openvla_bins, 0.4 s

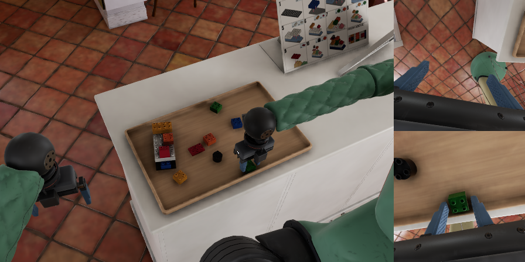R 167 104 1177, -1 60 80, 88 -37 29, 43. L -316 171 872, -1 60 80, 97 -20 16, 110. Base. Camera 1033, 1 -60 -80

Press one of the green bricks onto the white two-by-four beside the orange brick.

128 130 131 128 128 128 101 128 128 128 128 128 128 255 128 128 128
